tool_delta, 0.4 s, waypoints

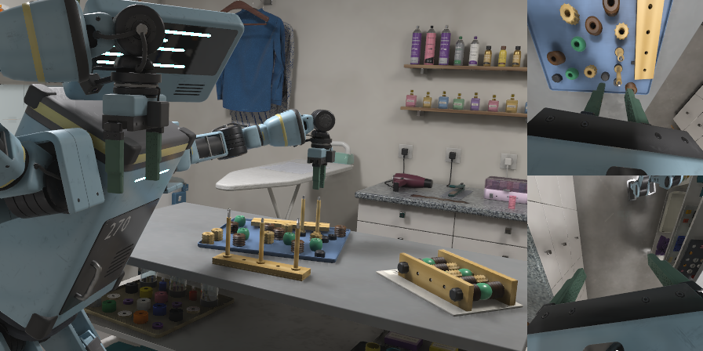R -181 144 851, 0 100 0, 24 0 97, 110. L 192 317 1883, 0 100 -2, 43 2 90, 36. Base. Camera 1338, 1 15 99, 100 -4 0

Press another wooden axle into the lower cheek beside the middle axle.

R501500500500500500500 L500509512499501500500 B500500500
